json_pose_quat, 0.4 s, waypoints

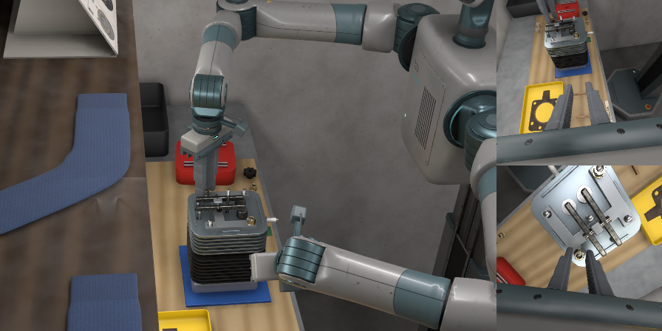R 587 -56 236, -1 0 -100, 72 70 0, 25. L 502 323 326, 0 -71 -71, -100 0 0, 24. Base. Camera 796 1455 1394, -16 -80 -58, -99 15 6
{"right": {"position": [0.587, -0.056, 0.236], "rotation": [0.004, -0.390, -0.921, -0.001], "gripper": 0.025}, "left": {"position": [0.502, 0.323, 0.326], "rotation": [0.270, 0.653, -0.654, 0.270], "gripper": 0.024}, "base": [0.000, 0.000, 0.000]}

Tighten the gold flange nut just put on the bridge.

{"right": {"rotation": [0.005, 0.147, -0.989, 0.002]}, "left": {"position": [0.502, 0.323, 0.327], "rotation": [0.272, 0.650, -0.654, 0.275]}, "base": [0.000, 0.001, 0.000]}
